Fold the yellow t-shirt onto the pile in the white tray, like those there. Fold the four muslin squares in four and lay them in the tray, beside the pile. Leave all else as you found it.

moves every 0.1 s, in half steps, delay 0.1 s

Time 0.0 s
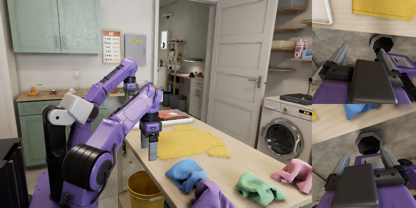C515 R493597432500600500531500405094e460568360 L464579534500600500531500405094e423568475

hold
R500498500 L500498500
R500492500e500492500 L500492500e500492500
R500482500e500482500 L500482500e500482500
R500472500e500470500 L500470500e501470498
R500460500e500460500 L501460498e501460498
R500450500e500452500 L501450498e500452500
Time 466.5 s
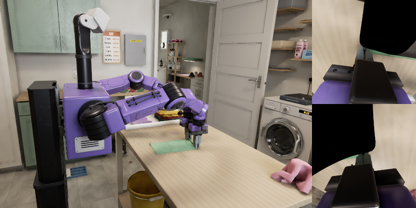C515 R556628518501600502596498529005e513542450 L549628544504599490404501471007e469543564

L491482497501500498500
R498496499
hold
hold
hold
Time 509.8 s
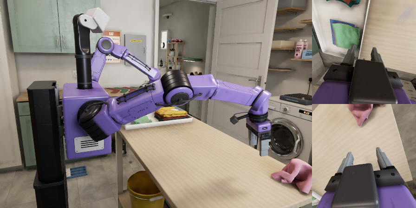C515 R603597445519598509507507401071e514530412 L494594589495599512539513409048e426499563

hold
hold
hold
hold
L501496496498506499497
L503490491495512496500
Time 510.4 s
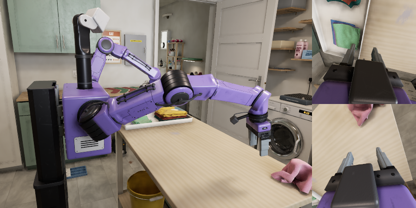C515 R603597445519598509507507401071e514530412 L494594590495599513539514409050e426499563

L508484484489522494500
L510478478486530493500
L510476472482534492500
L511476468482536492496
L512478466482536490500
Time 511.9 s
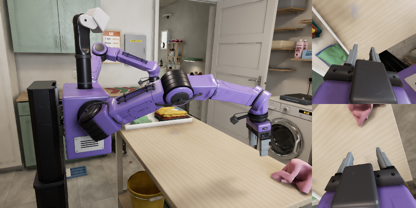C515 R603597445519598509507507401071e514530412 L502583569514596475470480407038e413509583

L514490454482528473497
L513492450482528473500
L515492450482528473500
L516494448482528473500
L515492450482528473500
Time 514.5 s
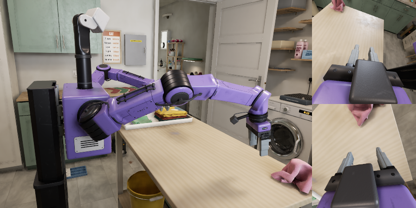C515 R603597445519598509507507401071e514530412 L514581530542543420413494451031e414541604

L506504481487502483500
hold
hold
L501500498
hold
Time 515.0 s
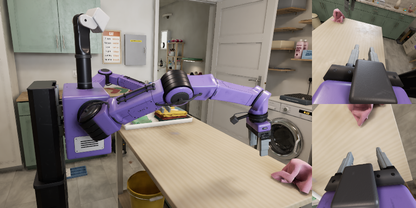C515 R603597445519598509507507401071e514530412 L515581527545531416412500452031e415547606

hold
R508508501500504494497
R518518504500508487500
R532534507499512478496
R542546508499516472491
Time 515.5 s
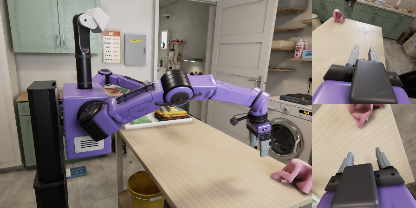C515 R605599445524597508504507400063e514530413 L515581527545531416412500452031e415547606

R549554511499520466500
R553556512498522463496
R553556512498522461500
R553556512500520462497
R549552511499518466500
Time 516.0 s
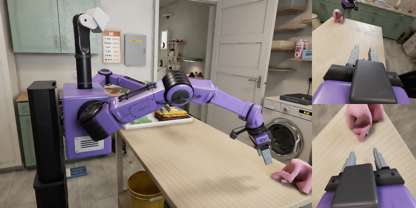C515 R614609447545589502492506400052e515532418 L515581527545531416412500452031e415547606

R543546510500516470500
R533536507500514475500
R525526507500510481500
R516514503500506487500
R508508503500502494497
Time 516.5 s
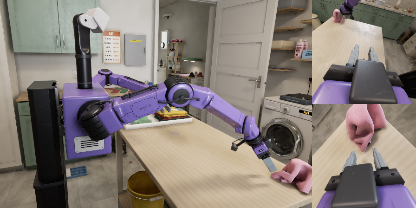C515 R622617449560580497484508402052e517536428 L515581527545531416412500452031e415547606

R504502501499500496497
hold
hold
hold
hold
hold
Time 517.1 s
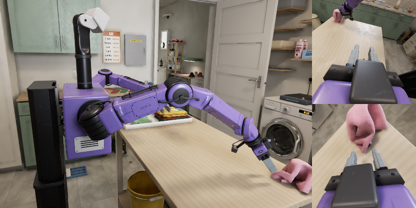C515 R622618449562579496483508402049e517536430 L515581527545531416412500452031e415547606

R507512498
R513526498500502500497
R520540498
R523544500
R523544500
R524542498
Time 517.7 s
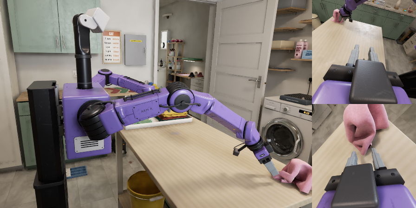C515 R626624449561579496483508402046e520545431 L515581527545531416412500452031e415547606

R515530499502500501500
R509518499502500501497
hold
R500502500500500500487
hold
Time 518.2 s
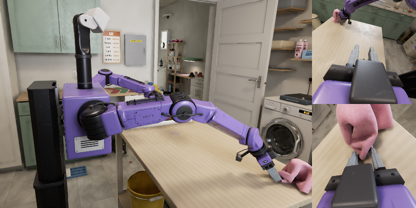C515 R628629449561579496483509402030e521550430 L515581527545531416412500452031e415547606

R500500500500500500490
R500500500500500500490
R500500500500500500495
hold
R500498500500500500492
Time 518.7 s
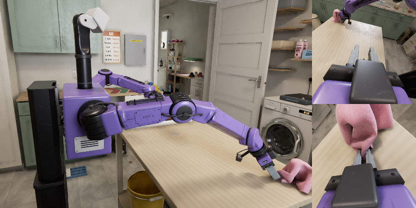C515 R628629449561579496482509402015e521551430 L515581527545531416412500452031e415547606

R500498500500500500492
R500500500500500500495
R500500500
hold
hold
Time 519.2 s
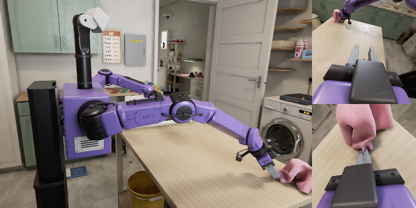C515 R628629449561579496482509402003e521551430 L515581527545531416412500452031e415547606

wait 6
R487490506499498504500
R475482512499498508500
R452476522500500513500
R433476530500500517500e483436494
R416480535502502524500
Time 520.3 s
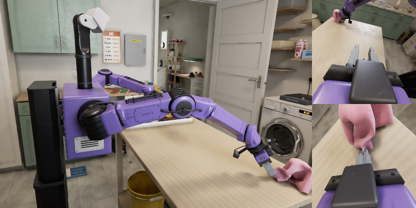C515 R624626451558581496483508402003e520546430 L515581527545531416412500452031e415547606

R410484535503504528500
R406488533502504530500
R404490533503504528500
R402492534501504528500
R400494533502504526500
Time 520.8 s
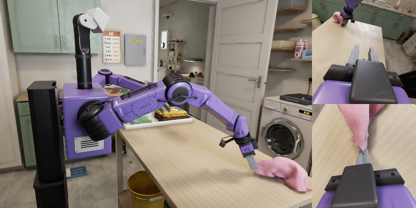C515 R606623458543590497479506402003e516534430 L515581527545531416412500452031e415547606

R400496533502504526500
R400498531502504526500
R402500532502504524500
R402500534501504522500
R402500534502504518500e477466500
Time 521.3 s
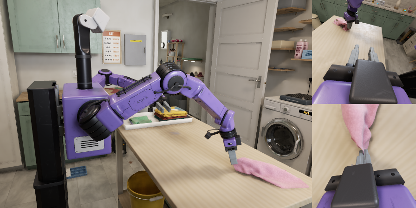C515 R586623464527596497476504403003e511525430 L515581527545531416412500452031e415548606

R400500533500504517500
R400502531500504517500
R400504531500504517500
R402504532502504518500
R402504532503502516500
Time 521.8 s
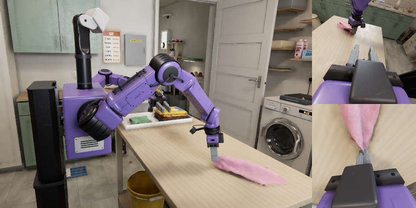C515 R567623471516599497473502404003e506518431 L515581527545531416412500452031e415548606

R401504529503502516500
R401504529502500513500
R401504529502500513500e479478506
R402506528502500513500e480480504
R409506524502500511500e482484502
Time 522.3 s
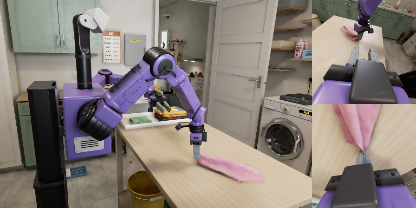C515 R545624477506600499472501404003e500512433 L515581527545531416412500452031e415547606

R421506520501500511500e484486503
R438504515501500509500
R452504511
R470502507501500504500
hold
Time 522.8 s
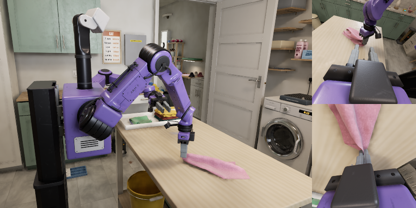C515 R533625480501600500472500404003e497510434 L515581527545531416412500452031e415547606

hold
hold
hold
R473502504499502502500
R446506509
R424508512
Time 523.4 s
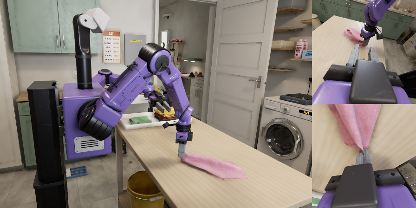C515 R530625481500600500472500404003e497509434 L515581527545531416412500452031e415547606

R417508514
R414508515
R420508513502500501517
R442506510
hold
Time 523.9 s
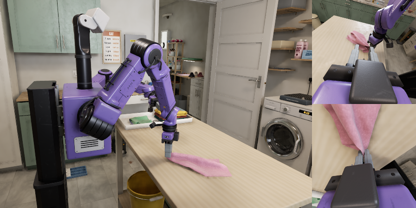C515 R514627484500600500472500404020e490505439 L515581527545531416412500452031e415548606

R487500502
R496500501499500502514
R496496501
R495494502
R495492502
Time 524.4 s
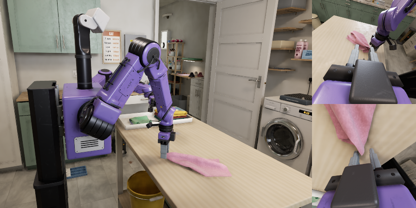C515 R511627484500600500472500404034e488505440 L515581527545531416412500452031e415547606

hold
hold
hold
R503488499500494500500
R503474497501484498500
R509458492501472498500e502488452
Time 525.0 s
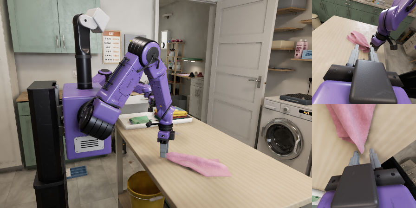C515 R511625485499600500473500404034e487503438 L515581527545531416412500452031e415547606

R515448488501462498500e504488438
R520452486500456500500
R525462483500452500500
R532470481500452500500
R538474477500452500500
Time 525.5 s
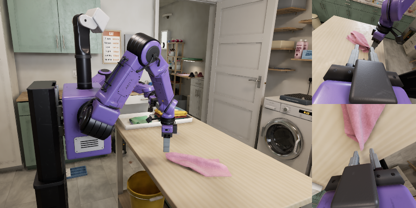C515 R514616482500600500500500400034e489503427 L515581527545531416412500452031e415548606

R547476474500452500500
R553476469498452499500
R560478468498452499500
R562480466498452499500
R565484465500452500500e531532445
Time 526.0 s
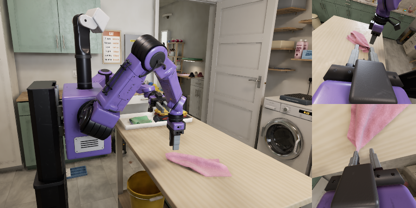C515 R524611477500600500533500406034e494506416 L515581527545531416412500452031e415548606

R567486466500452500500e533534448
R567490466500452500500e531536452
R566494468499452497497e530536462
R566500468499452497500
R570502469499452497500
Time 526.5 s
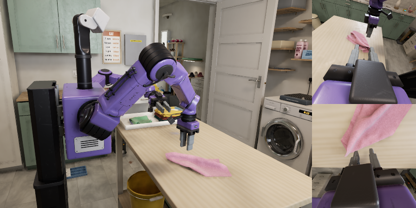C515 R536609471500600501560501420031e500512408 L515581527545531416412500452031e415547606

R575506467500452500500
R581508467500452500500
R583510467500452500500
R583512467500452500500
R579514468499452497500
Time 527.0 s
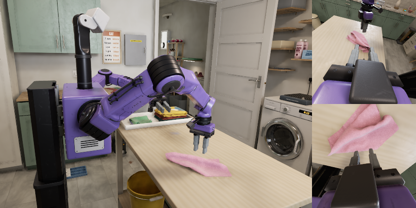C515 R553610464499600501585501448031e507522403 L515581527545531416412500452031e415547606

R576514471499452497500
R569514473501452498500
R563516475501452498500
R563524475501452498500e526548498
R566536474501454498500e528554503
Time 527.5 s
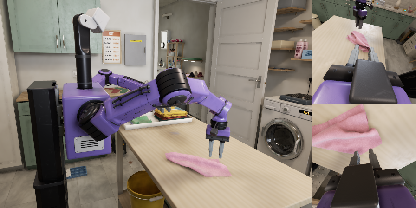C515 R566613459500600500597500476031e511529402 L515581527545531416412500452031e415547606

R562550475500460500500e528556510
R554558478498466499500e525552515
R539556486499474497500
R523548493501480498500
R510530497501486498500
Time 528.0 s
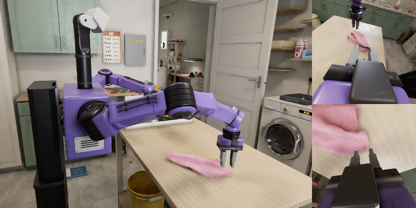C515 R578622454499600500600501503031e516539404 L515582527545531416412500452031e415547606

hold
hold
R500502500
hold
hold
R498518499
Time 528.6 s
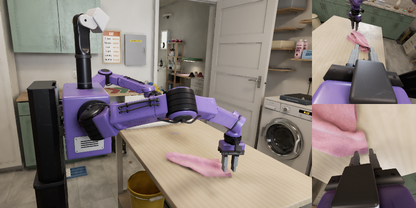C515 R579626454500600500600500509031e517542405 L515581527545531416412500452031e415547606

R498532499
R498532499
hold
hold
R498500499
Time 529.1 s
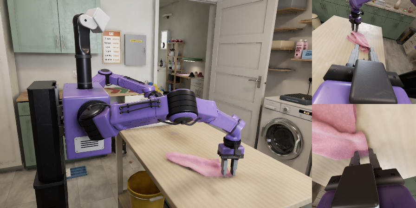C515 R579630454500600500600500509031e518543405 L515581527545531416412500452031e415547606

hold
hold
R500502500500500500497
R500504500500500500509
R500508500
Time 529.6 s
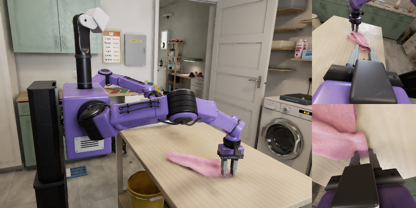C515 R579630454500600500600500509027e518543405 L515581527545531416412500452031e415547606

R500510500
R500510500
R500512500
hold
R498512499
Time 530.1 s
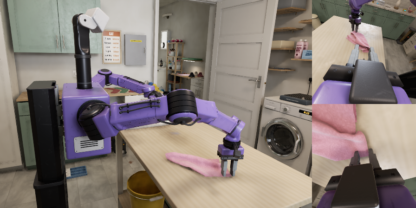C515 R579631454500600500600500509030e518544405 L515581527545531416412500452031e415547606

R496510499500500500497
R494510500
R494510498500502500495
R492510499
R494508498500500500497
R492508497
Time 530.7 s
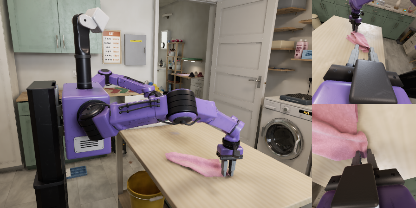C515 R578631454500600500600500509021e518543405 L515581527545531416412500452031e415547606

R492508497500500500496
R488508498
R488508498500500500493
R491508497499500502493
R494510498499500502495
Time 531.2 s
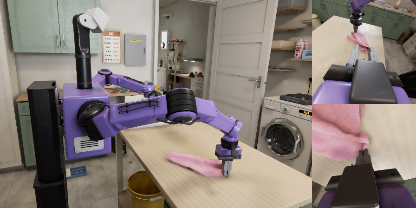C515 R576631454500600500600500509004e517542404 L515581527545531416412500452031e415547606

hold
hold
R499508497
hold
hold
R499510497
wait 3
R498484499498502499500
R494464500498506499500
R489430502498510499500
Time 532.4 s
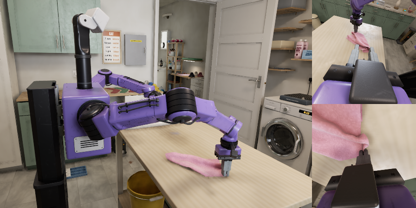C515 R575631453500600500600500508002e517542404 L515581527545531416412500452031e415547606

R484406505498512499500
R478402507500522500500
R476410509500534500500e475452492
R468414512499544502500e473450493
R461410516499548502500
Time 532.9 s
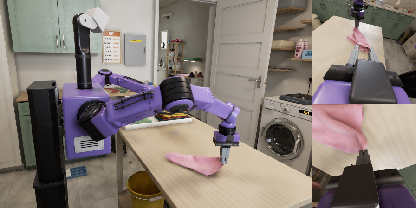C515 R572615454501600500600499497002e513533402 L515581527545531416412500452031e415547606

R455402520500548500500
R448398522500548500500
R447394524500550500500
R449396525499550502500
R456402525499550502500e458446513
